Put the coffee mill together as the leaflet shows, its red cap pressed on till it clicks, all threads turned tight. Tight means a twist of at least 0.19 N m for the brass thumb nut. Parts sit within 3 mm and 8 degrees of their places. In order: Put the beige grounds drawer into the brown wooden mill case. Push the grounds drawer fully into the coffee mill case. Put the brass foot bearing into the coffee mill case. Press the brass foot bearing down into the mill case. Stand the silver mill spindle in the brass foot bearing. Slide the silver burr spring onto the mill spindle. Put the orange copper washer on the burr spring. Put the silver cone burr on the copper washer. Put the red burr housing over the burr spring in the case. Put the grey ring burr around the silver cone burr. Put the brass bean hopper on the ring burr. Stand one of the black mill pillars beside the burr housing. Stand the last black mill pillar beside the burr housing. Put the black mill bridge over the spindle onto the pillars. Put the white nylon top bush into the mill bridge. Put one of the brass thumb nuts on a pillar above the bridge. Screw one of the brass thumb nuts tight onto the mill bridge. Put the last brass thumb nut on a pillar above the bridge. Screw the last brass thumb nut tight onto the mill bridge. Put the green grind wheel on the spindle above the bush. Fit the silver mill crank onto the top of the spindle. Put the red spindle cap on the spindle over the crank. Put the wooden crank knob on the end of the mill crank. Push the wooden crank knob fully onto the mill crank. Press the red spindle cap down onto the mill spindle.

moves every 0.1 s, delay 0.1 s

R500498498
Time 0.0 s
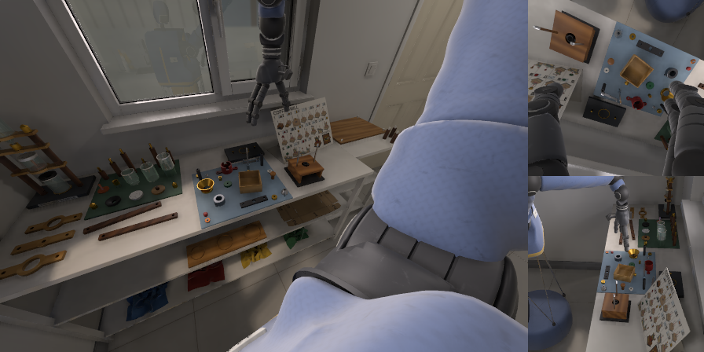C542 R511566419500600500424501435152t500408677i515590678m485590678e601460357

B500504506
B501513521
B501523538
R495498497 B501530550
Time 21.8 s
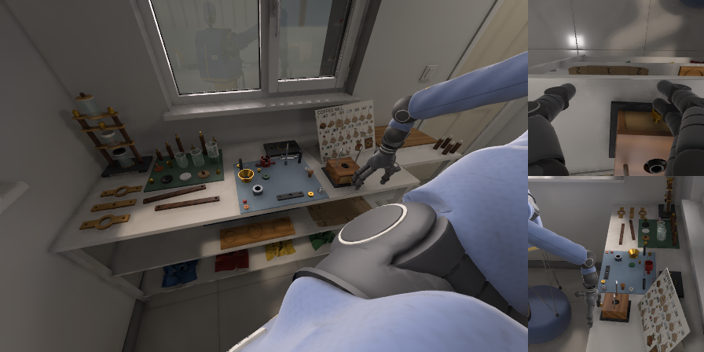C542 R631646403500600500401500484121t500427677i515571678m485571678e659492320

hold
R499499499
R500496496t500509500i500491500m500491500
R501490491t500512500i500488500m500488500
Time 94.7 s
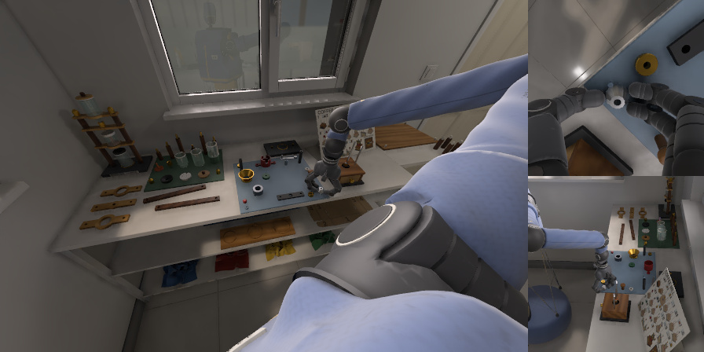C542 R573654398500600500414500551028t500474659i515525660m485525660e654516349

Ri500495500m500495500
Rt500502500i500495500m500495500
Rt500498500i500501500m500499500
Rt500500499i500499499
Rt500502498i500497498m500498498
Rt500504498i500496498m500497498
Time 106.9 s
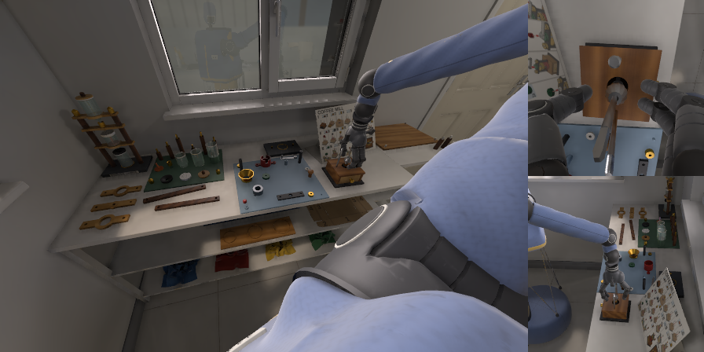C542 R609628427508599508517507402070t500453675i515546677m485546676e647486336

R499461499
R500449499
R499444499
R496446500
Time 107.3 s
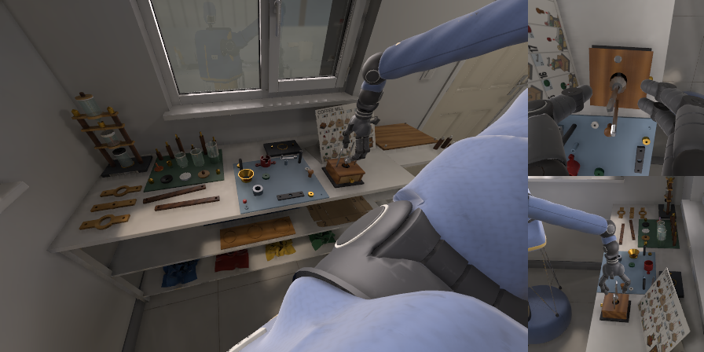C542 R609610427508599509517507402070t500453675i515546677m485546676e644476329

R480462504
R464478508499500501500
R453497510
R448508511499499501500
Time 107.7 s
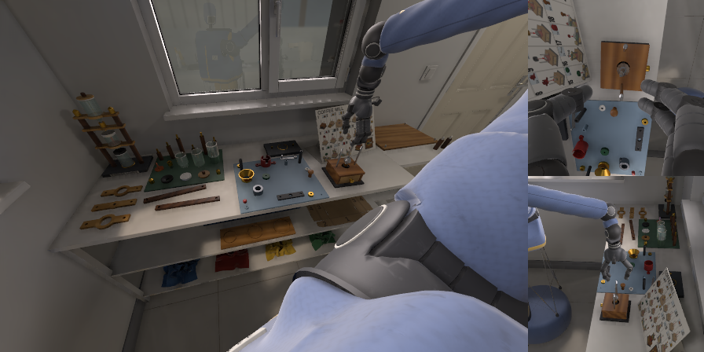C542 R598596430507599508516507402070t500453675i515546677m485546676e639472334

R447512511499499501500
R448511511499499502500
R449510511499499502500
R448511511499499502500
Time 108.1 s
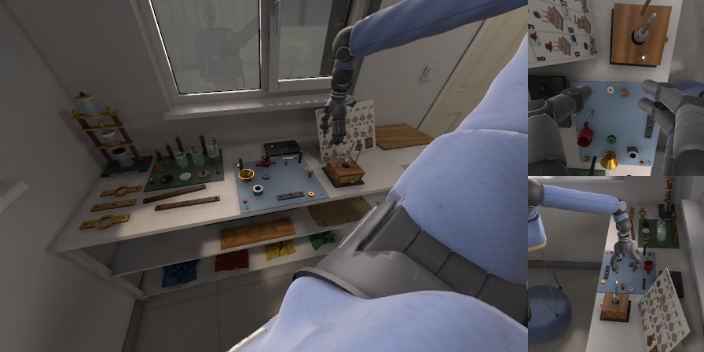C542 R576602436506600506518505402070t500453675i515546677m485546676e630477350

R449511511499500502500e472508535
R449511510499500502500
R448511511499499502500
R448511511
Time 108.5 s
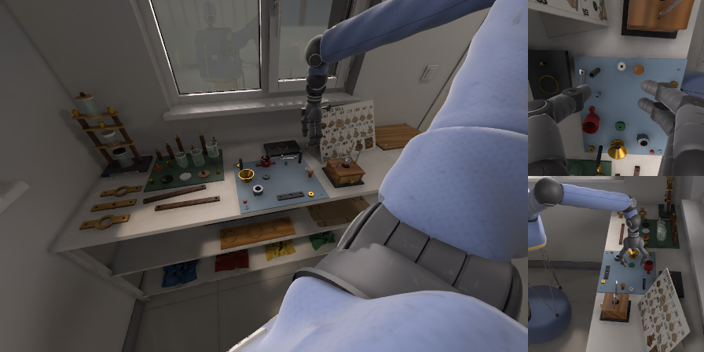C542 R553608441505600504518503402070t500453675i515546677m485546676e615479364

R449510511500499502500
R449510511499499503500
R449511511
R450513512500499502500
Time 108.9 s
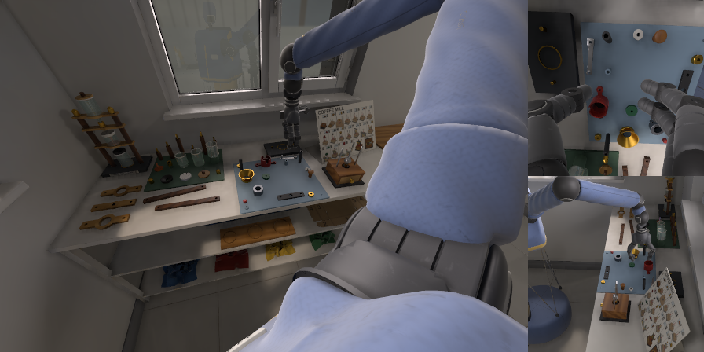C542 R531613446503600502519501402070t500453675i515546677m485546676e598480376

R452519511500499502500
R458527509
R471534506500500502500
R482536504500499502500
